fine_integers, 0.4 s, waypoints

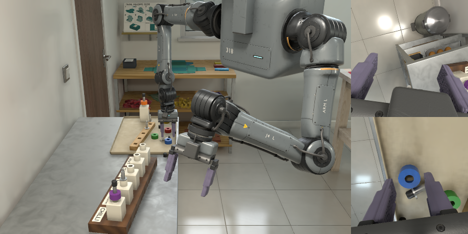R 66 -516 904, 0 -1 -100, 86 -51 0, 44. L 489 220 1142, 33 1 -94, 50 -85 17, 94. Camera 967 874 1640, -52 -77 -36, -82 57 -1
6571,-51639,90425,27274,15515,-65,4428,48946,21971,114216,29028,8284,4986,9400

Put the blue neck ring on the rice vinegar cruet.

6320,-51807,86942,27208,15551,10,4428,48969,21985,114233,29029,8283,4989,9400
